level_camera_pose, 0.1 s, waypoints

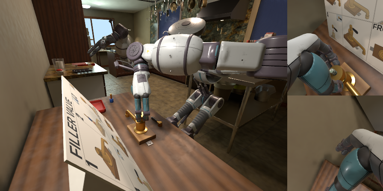R -327 42 941, -24 36 -90, -80 44 40, 119, tips 21 -14 152, 30 130 154, 6 130 155. L -16 274 459, 1 100 0, -21 0 98, 37, tips 22 -29 153, 34 -86 155, 8 -86 154. Camera 375, 0 39 92, 100 1 0
R418510485476536410420544540119t500500500i500500500m500500500 L496568365501600500479500598037t500500500i500500500m500500500

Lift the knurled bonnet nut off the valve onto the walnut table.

R418510485476536410419544539119 L496568365501600500479500598021t501490498i499505499m500503499
